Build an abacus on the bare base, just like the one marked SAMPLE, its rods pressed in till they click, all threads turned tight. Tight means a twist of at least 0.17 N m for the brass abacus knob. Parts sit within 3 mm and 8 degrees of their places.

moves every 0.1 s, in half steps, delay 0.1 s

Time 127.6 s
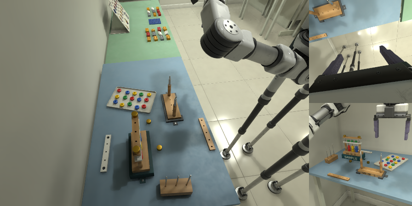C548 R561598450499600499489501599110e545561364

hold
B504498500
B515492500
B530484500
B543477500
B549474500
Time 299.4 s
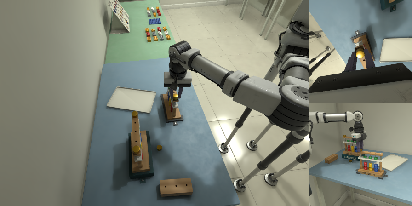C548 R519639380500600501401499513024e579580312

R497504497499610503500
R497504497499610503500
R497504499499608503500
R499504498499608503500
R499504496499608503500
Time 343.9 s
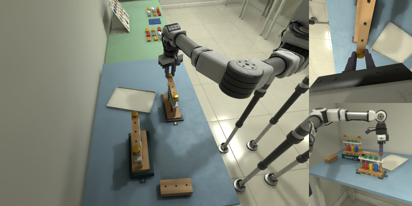C548 R515639417500600500407500463024e555577336

R501502496499608503500
R499502496499608503500
R499502496498608501500
R499502496498610501500
R501500496499610503500
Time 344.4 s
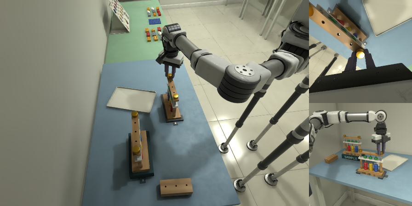C548 R515639417500600500417500555024e555581336

R501500496499608503500
R499500496501608502500
R499502498498608501500
R499502498498608501500
R499500498501610502500
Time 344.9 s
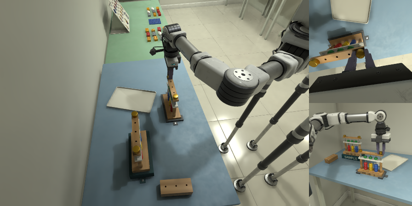C548 R515640417499600500498500600024e555583336

R499500498501610502500
R499500498499600503500
R499498498498564501500
R500496500500526500500
hold
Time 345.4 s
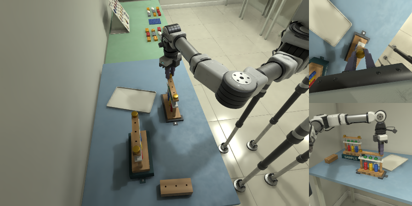C548 R515640417500600500574500567024e555586335

R500496500
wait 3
R500498500500500500510
R500500500498500501507
hold
R500498500500500500500
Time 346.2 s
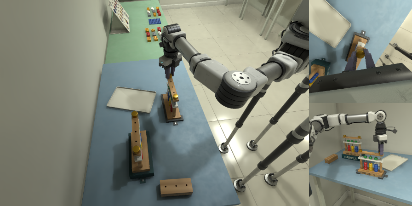C548 R515640417500600500576500565025e554586336

hold
hold
R500502500500492500500
R500502500500454500500e500502500
R502500499499412498500
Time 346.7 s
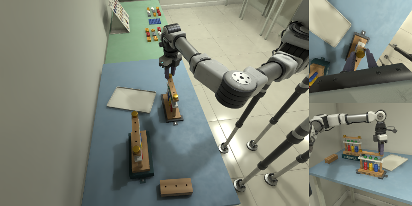C548 R514639417500600500572500569031e554585336

R502500499499388498500
R500500500501384497500
R501500502502384499500e502492499
R500500500501384497500
R500500500501384497500
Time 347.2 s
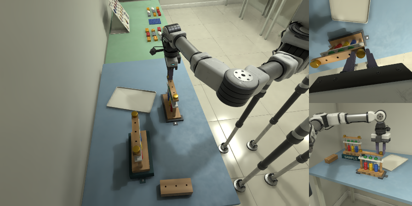C548 R515639417500600500482499598031e555584335

R498498501499382498500
R500500500499384498500e500492500
R500500500501384497500
R500500500502384499500
R500500500500384500500
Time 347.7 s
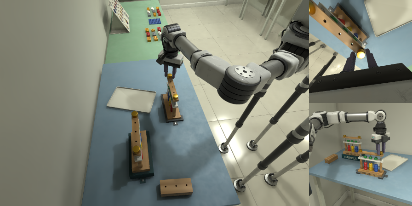C548 R514639417500600501406500534031e555581336

R500500500499384498500
R500500500501382497500
R500500500502382499500
R500500500500384500500
R500500500501384497500
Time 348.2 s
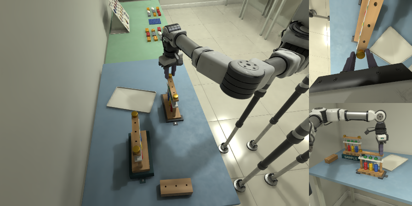C548 R515639417499600501424500435031e556576336

R500500500501384497500e501488504
R500500500501384497500
R500500500499384498500
R500498500499384498500
R500500500500384500500
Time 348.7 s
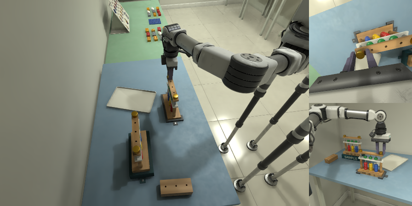C548 R514639417499600500517500402031e556571337

R500500500502384499500
R500500500501384497500
R500500500501382497500
R501500502499390498500e503480508
R500500500499430498500
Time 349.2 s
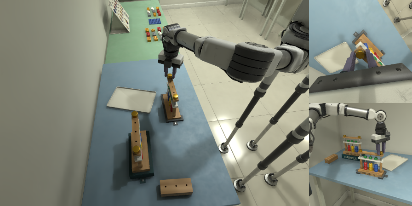C548 R515639417499600500594501465031e558564339

hold
R500500500500496500500
R500500500500500500484
hold
hold
hold
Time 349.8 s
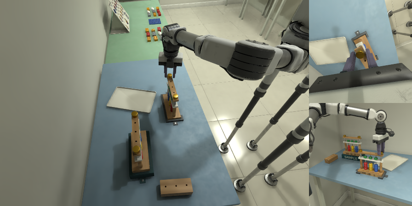C548 R514639417500600500599500486031e558563339

hold
hold
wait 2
R502500499501546502500
R502500499499592503500
R500500500499614503500
